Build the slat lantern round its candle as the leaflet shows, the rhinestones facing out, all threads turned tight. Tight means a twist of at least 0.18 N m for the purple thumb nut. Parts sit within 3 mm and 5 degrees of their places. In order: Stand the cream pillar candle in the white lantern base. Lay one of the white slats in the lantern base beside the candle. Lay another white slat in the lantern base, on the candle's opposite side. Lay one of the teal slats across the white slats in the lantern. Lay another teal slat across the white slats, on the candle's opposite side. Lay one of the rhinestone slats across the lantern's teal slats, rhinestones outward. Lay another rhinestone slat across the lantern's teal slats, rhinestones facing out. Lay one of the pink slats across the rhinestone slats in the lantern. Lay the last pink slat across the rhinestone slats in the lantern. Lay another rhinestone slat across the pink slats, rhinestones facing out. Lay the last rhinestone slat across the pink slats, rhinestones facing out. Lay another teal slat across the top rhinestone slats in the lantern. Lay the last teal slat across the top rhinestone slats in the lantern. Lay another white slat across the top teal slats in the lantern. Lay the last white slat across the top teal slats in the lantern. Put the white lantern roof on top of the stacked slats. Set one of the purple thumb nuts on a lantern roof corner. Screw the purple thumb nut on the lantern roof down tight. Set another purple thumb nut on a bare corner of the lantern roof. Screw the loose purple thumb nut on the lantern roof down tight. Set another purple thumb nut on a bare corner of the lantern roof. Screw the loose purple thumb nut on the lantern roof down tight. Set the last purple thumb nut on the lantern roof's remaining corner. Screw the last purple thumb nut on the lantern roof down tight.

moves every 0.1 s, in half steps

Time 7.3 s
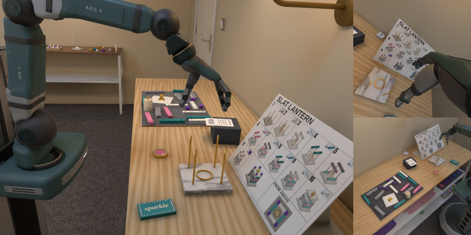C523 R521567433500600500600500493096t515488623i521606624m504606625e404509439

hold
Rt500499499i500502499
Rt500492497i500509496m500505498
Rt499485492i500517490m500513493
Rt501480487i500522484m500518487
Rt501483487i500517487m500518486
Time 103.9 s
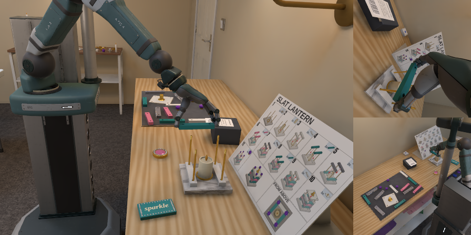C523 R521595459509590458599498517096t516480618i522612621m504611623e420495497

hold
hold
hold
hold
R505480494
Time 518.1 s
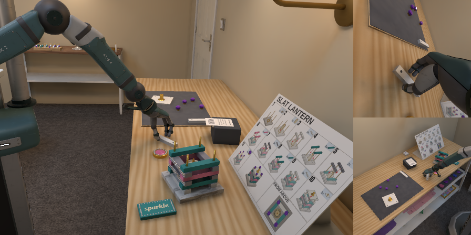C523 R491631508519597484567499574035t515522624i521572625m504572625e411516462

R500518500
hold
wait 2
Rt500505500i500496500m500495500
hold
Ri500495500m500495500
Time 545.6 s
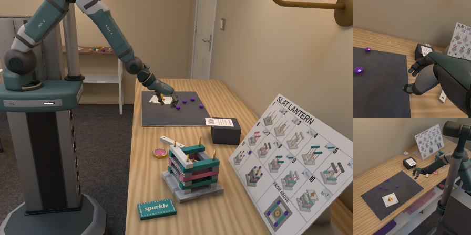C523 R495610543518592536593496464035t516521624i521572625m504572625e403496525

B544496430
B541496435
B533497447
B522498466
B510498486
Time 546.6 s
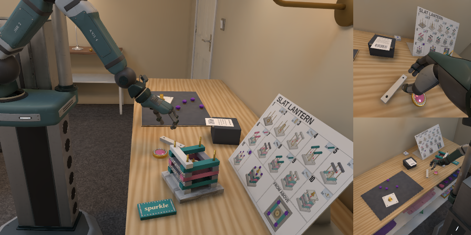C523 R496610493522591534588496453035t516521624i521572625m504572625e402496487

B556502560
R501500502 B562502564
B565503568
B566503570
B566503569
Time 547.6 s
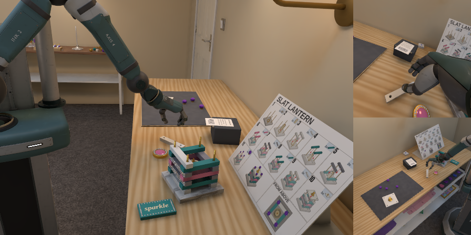C523 R501610499505591541600496497035t516521624i521572625m504572625e420496452

R500500500 B523501524
B512501512
R499498498
R499498498
hold
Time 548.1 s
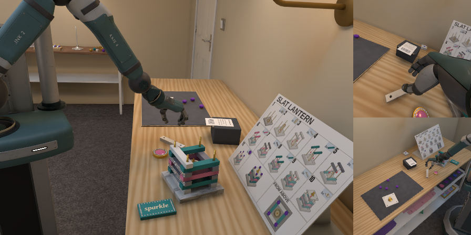C523 R501610500503591541600496501035t516521624i521572625m504572625e422495448

hold
hold
hold
R500496500 B500500500
R498482501493492497500
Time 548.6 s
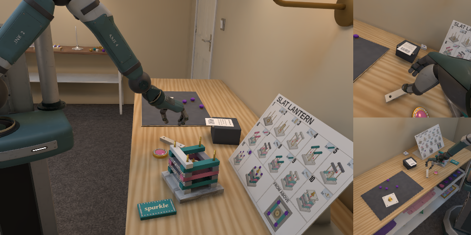C523 R501609499503591540600496501035t516521624i521572625m504572625e422495448

R498470504484482494500
R494488509470466489500
R492514513460452485500
R492534516457446484500
R492538516456444482500
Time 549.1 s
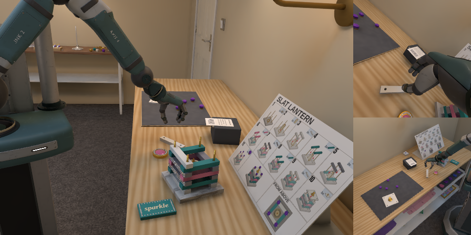C523 R500610501504599514593491537035t516521624i521572625m504572625e421496450

R490542514457442481500
R489546513460444482500
R490548510469456488500
R493544507480470492500
R496526505489484495500
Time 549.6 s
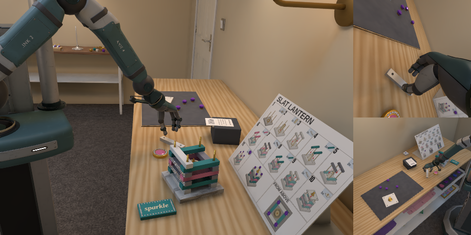C523 R498622502517598486567499575035t516521624i521572625m504572625e426502456

R498508501
hold
hold
R498522501
R498544501
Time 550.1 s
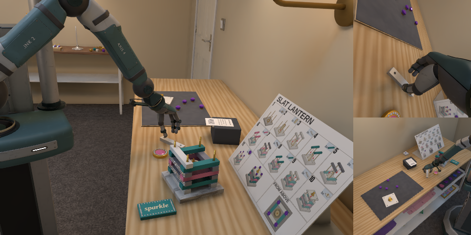C523 R498625503518597485565499576035t516521624i521572625m504572625e427503457

R501546502503502500500
R500534500
R499518498500500500500
R500506500
hold
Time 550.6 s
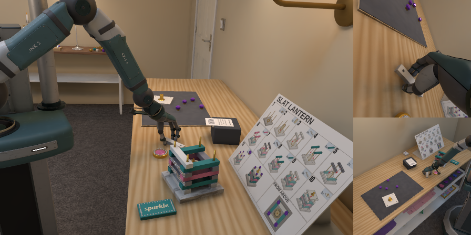C523 R498633503518597486565499576035t516521624i521572625m504572625e431508459

hold
Rt500504500i500496500m500495500
hold
Rt499504500i500496500
Rt499504500i500496500m500495500
Rt500504500i500496500
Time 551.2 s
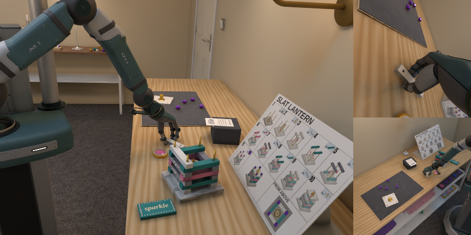C523 R498633503518597486565499576026t515526624i521568625m504566625e431508459

Rt500504500i500496500m500495500
Rt500504500i500495500m500495500
Rt500499500i500495500m499500500
Ri500495500m500501500
Rt500504499i500498499m500498499
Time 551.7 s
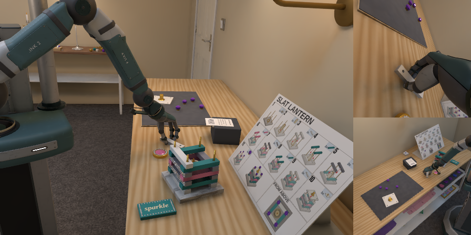C523 R498632503518597486565499576021t515527625i521562626m504563625e431508459

Rt501513497i500495498m500495499
Rt502519495i499491497m500493498
Rt502519494i499489496
Rm501493497
hold
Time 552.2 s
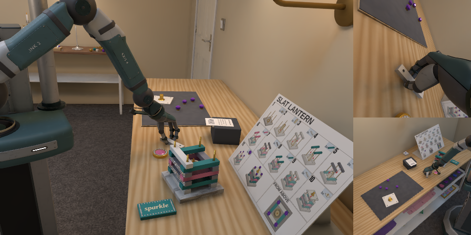C523 R498633503518597486565499576016t515530624i521562625m504562625e431508459

hold
R500476500
R504448502
R510426507
R515420511
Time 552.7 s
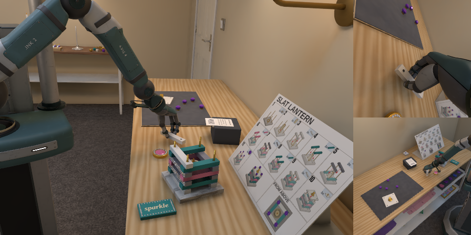C523 R499623503518597486565499576016t516530624i521562625m505562625e427503457

R519422513
R520434510
R512460506
R504486502
hold
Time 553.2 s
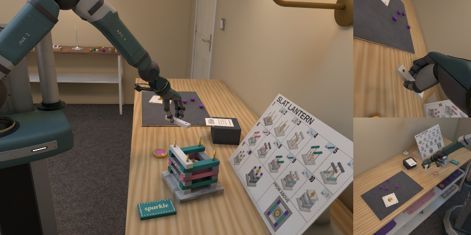C523 R503610506518597486565499576016t516530624i521562625m505562625e423498454

hold
R503476490500502500500
R509452474500504500500
R521450443500510500500
R534462410498516501500
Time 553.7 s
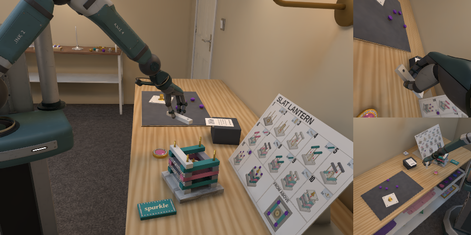C523 R505602500518597485568499573016t516530624i521562625m505562625e420495450

R543472388498520501500
R548474378497522500500
R549476372497524500500
R549476372497524500500t500517495m500493497
R546478379497522500500
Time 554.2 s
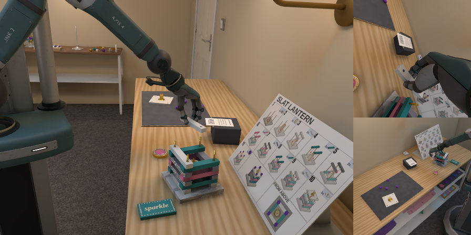C523 R517595468514597480582500558016t516530624i521562625m505562625e420491438

R542480387498520501500
R538486402498518501500
R531494416497514500500
R521508441497510500500
R512520465
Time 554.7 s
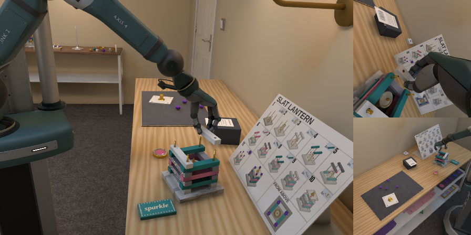C523 R526593445510597477589502545017t515530624i521562625m504562625e424492430

R506518484
hold
hold
hold
R499502498503504498500
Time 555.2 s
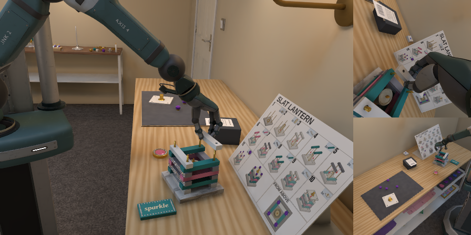C523 R527595443510597477590502544017t515530624i521562625m504562625e425493430

R499502498506508498500
hold
R500500500
hold
hold
R500502500
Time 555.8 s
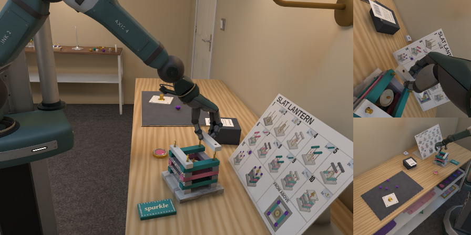C523 R527596443510597479591500541017t515530624i521562625m504562625e425493430

R500504500
R500508500
R498510501
R498512501
R500512500
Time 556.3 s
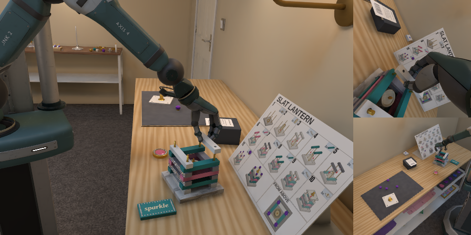C523 R527598443510597479591500541017t515530624i521562625m504562625e426494430

hold
hold
hold
R499516498
R499532498499498498500
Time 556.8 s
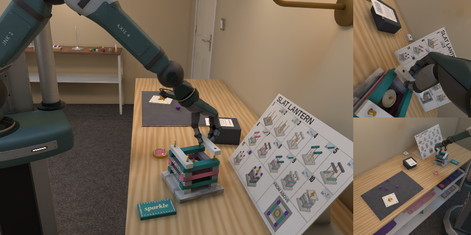C523 R527600443510597479591500541017t515530624i521562625m504562625e427495430

R500532500
R500526500
R500514500
hold
hold
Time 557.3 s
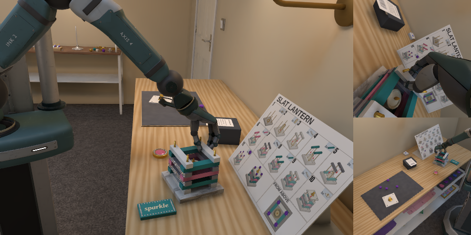C523 R527606443510597478591500542017t515530624i521562625m504562625e430497430

Rt501514496i500493498m500494498
Rt500505499i500497499m500498499
Rt500499500i500501500m500501500
Rt500497500i500503500m500503500
Rt500495500i500505500m500505500
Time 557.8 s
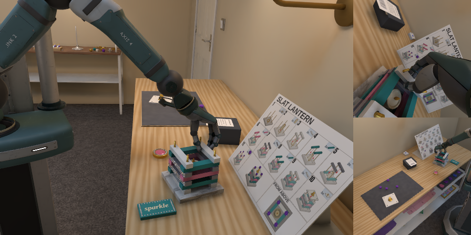C523 R527606443510597479591499542022t515527624i521564625m504564625e430497430

Rt500492500i500509500m500509500
Rt500495500i500507500m500507500
hold
hold
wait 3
R499474498
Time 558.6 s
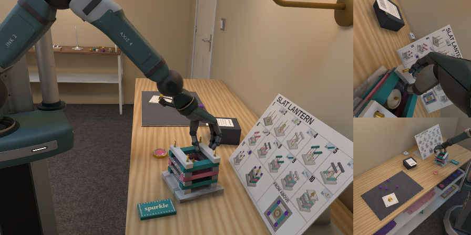C523 R527606443510597478591499542035t515522624i521572625m504572625e430497430

R498448504
R492440530501494502500
R484452560501488502500
R479484588500484500500
R476516608500480500500
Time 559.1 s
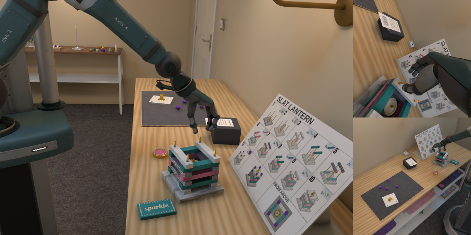C523 R524595455512597479587500549035t515522624i521572625m504572625e423492433

R475532616500478500500
R473534617500478500500
R470534617500478500500
R471534619500478500500
R474532612500480500500
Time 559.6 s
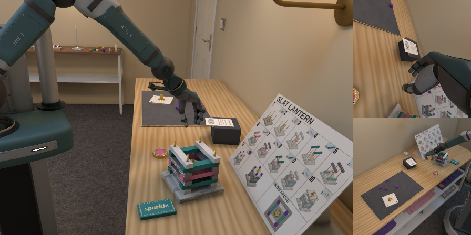C523 R517603485516597482575500566035t515522624i521572625m504572625e426497445

R474530602500482500500
R475526589502484499500
R480520576502488499500
R488512545
R494504516500498500500
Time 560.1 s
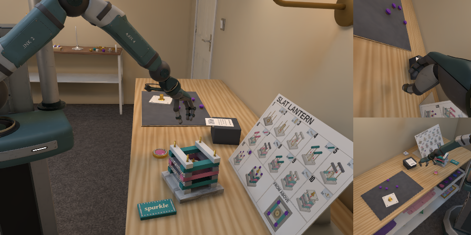C523 R512610506518597484566500575035t515522624i521572625m504572625e428503455

hold
R498498501
hold
hold
B496500497
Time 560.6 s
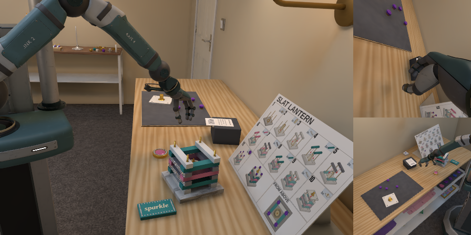C523 R512610506518597484566500575035t515522624i521572625m504572625e427503455

B484500488
B469501476
R497500502 B455501465
R499500498 B448502460
B447502459
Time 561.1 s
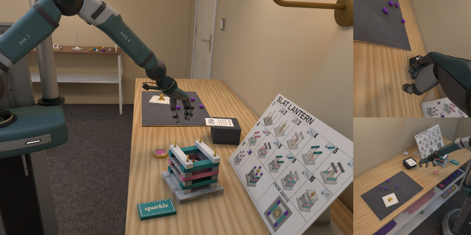C523 R510610508516597483573500568035t515522624i521572625m504572625e421503465

B452502463
B463501472
R500500500 B478501484
R502500499 B490500497
B490500507
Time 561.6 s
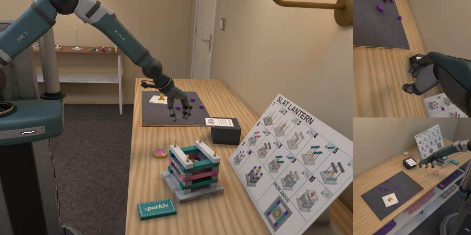C523 R508610510515597481579500562035t515522624i521572625m504572625e415503475

B479500515
B465499522
R497498507 B453499530
B445498534
R498500501500500500500 B439498537
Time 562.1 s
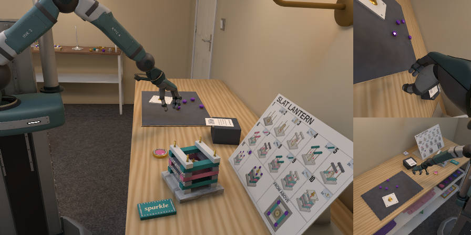C523 R496610543516597483573500568035t515522624i521572625m504572625e406503499

R498500501 B437498538
B437498538
B439498538
B444498534
B453499529
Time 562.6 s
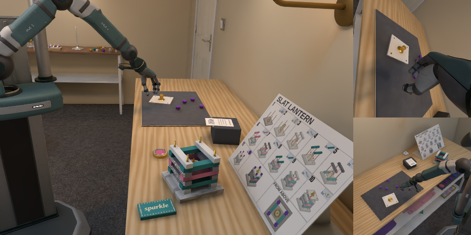C523 R470610593518597485563500578035t515522624i521572625m504572625e388503537

B463499522
B475499515
R500500497 B488500507
hold
hold
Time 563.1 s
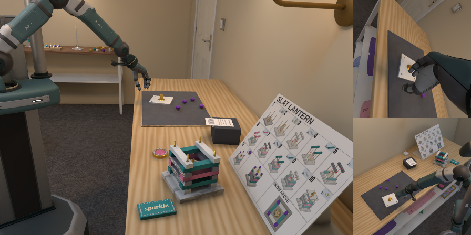C523 R460610608519597486559500581035t515522624i521572625m504572625e380503549

hold
hold
hold
hold
hold
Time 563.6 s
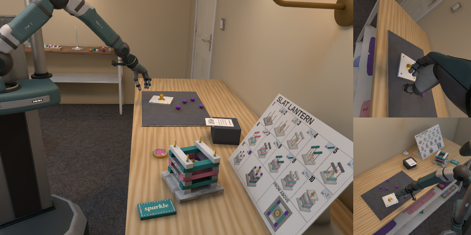C523 R460610608519597486559500581035t515522624i521572625m504572625e380503549

R506480505501502502500
R518464512503506505500
R540478525507514510500
R559504539510522515500
R571520548513526515500
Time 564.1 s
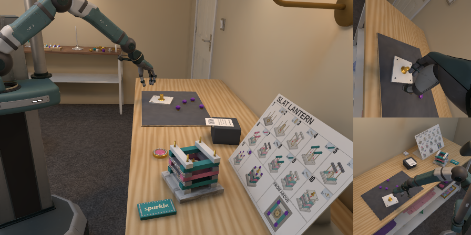C523 R467606614511599489567501574035t515522624i521572625m504572625e384508551

R568526547512526514500
R562528542512524514500
R554530538510522510500
R540534528507516507500
R523532515505508504500
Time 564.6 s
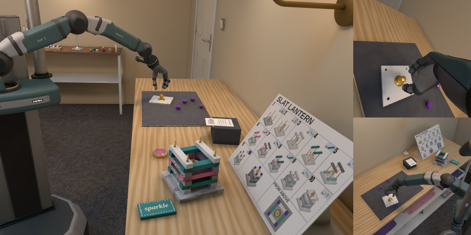C523 R482614625497600497581504559035t515522624i521572625m504572625e395529558

R509520506
hold
hold
R500498500
R500498500500500500500
hold
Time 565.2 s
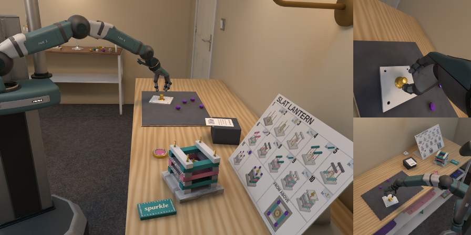C523 R484617626497600498581504558035t515522624i521572625m504572625e396532559

R500504500
R500524500
R499542498
R499544498
R499536498
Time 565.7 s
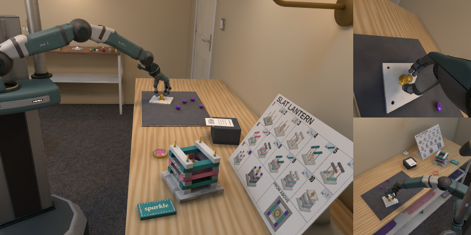C523 R483625625497600498581504558035t515522624i521572625m504572625e397536560

R500520500
hold
hold
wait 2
Rt501506500i500496500m500495500
hold
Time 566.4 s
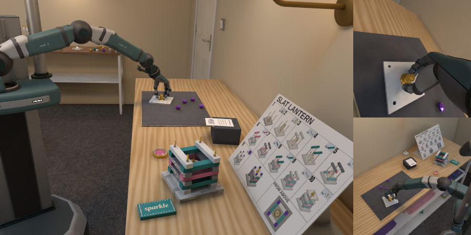C523 R484626625497600498581504558030t515524624i521570625m504570626e398537560

Rt500506500m500495500
Rt500505500i500496500m500495500
Rt500504500m500495500
Rt500504500i500496500m500495500
Rt500504500i500496500m500494500
